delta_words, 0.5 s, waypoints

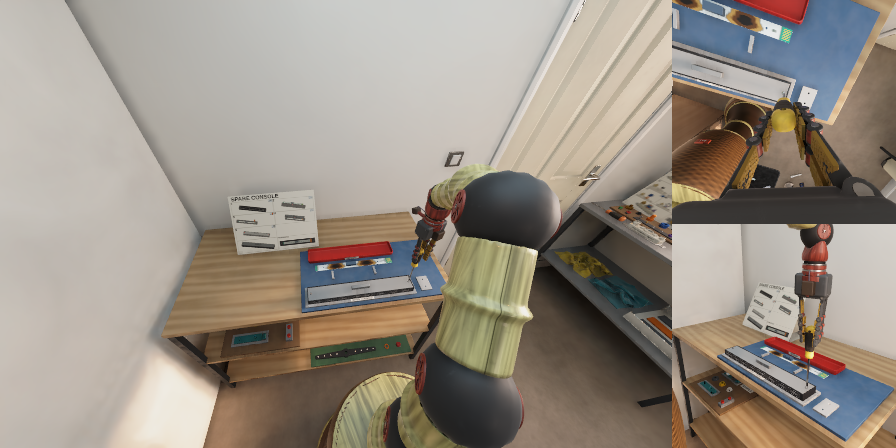R 324 674 560, 0 100 0, 89 0 46, 30. Camera 901, 0 67 74, 100 0 0

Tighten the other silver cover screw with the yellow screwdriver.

R right 1 up 1 away 7 ccw 65 tipleft 1 close 30
